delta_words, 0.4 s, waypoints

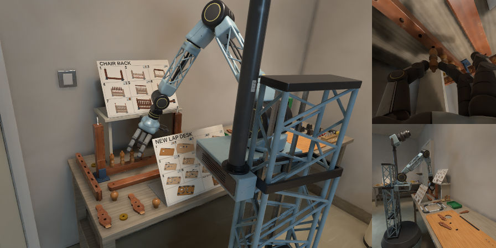R -203 597 1216, -34 94 3, -23 -5 -97, 18, tips 0 -23 175, 30 95 176, 0 18 177, -30 95 176. Base. Camera 1469, 2 35 93, 100 -6 0

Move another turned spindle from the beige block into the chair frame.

R down 2 tipaway 0 close 15t500510496i500500500m500485494r500500500
